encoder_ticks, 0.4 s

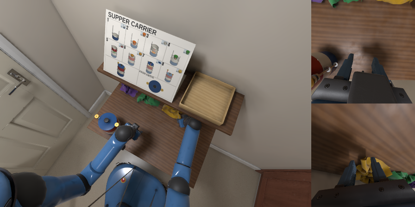R joints -8 27 65 15 -71 -38, 657 -79 51, 30 29 -91, -70 72 -1, 40. L joints -15 -6 125 -5 -99 3, 438 138 133, 33 0 -94, -17 -98 -6, 50. Torso joints 727. Base. Camera 293 -51 1037, 36 17 -92, 47 -88 2
1956,2351,2784,2217,1236,1612,40,1873,1975,3466,1989,918,2084,50,727,0,0,2048

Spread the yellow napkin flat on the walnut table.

1948,2380,2689,2220,1302,1602,37,1873,1975,3466,1989,918,2084,50,727,0,0,2048
